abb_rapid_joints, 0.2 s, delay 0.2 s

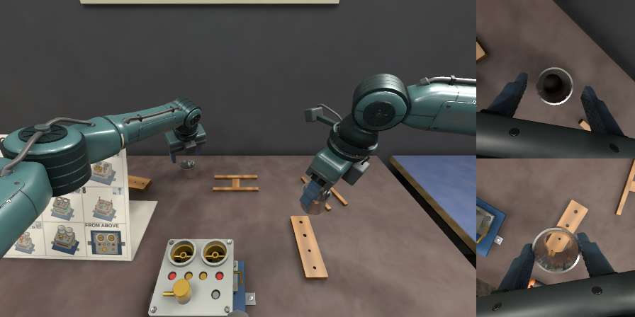R joints 108 50 -102 117 97 -75 22, 429 -160 198, 16 15 -98, 69 -72 0, 57. L joints 88 10 -102 40 76 -69 66, 698 174 92, 35 20 -91, 50 -86 0, 72. Torso joints 375. Base. Head 0 37. Camera 116 0 517, 80 0 -60, 0 -100 0
T_ROB_R: MoveAbsJ [108.4,50.4,-101.8,117.3,96.8,-75.1,22.5], vmax, fine, tool0;
T_ROB_R: g_MoveTo 56.9;
T_ROB_L: MoveAbsJ [87.5,9.8,-102.4,40.4,76.0,-68.9,66.5], vmax, fine, tool0;
T_ROB_L: g_MoveTo 71.7;
Set_torso [374.5];
Set_base [0.0,0.0,0.0];
Set_head [-0.1,37.0];

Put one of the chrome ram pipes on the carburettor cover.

T_ROB_R: MoveAbsJ [111.0,33.9,-98.3,119.9,100.1,-73.4,31.7], vmax, fine, tool0;
T_ROB_R: g_MoveTo 50.9;
T_ROB_L: MoveAbsJ [87.5,9.9,-102.4,40.5,76.0,-68.9,66.5], vmax, fine, tool0;
Set_base [-0.1,0.0,0.0];
